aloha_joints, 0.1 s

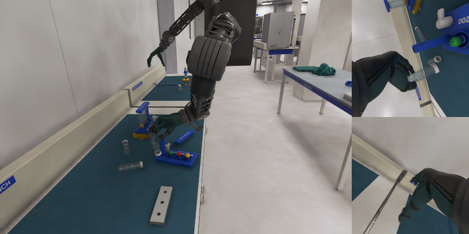R joints -17 131 -11 116 82 -16 50, 505 -427 327, 0 0 -100, 100 0 0, 96, tips 15 -12 123, 21 106 124, 4 106 125, -13 107 122. L joints 50 80 -124 134 -48 -87 53, 314 399 154, 49 78 -39, -84 54 1, 24, tips 15 -26 124, 24 -65 126, 7 -65 125, -10 -42 56. Torso joints 576. Base. Camera 78 1127 555, 18 -91 -38, -98 -17 -5
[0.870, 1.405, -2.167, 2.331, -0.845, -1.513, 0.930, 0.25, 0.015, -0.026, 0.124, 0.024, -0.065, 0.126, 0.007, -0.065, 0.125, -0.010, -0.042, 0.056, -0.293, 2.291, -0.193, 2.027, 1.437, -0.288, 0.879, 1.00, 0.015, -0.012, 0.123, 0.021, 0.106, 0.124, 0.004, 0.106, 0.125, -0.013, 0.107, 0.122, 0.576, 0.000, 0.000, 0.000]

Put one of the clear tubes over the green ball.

[0.635, 1.258, -2.106, 2.274, -1.088, -1.712, 0.796, 0.09, 0.016, -0.038, 0.121, 0.023, -0.058, 0.123, 0.006, -0.060, 0.123, -0.010, -0.042, 0.056, -0.293, 2.294, -0.194, 2.028, 1.437, -0.284, 0.881, 1.00, 0.015, -0.012, 0.123, 0.021, 0.106, 0.124, 0.004, 0.106, 0.125, -0.013, 0.107, 0.122, 0.576, 0.000, 0.000, 0.000]
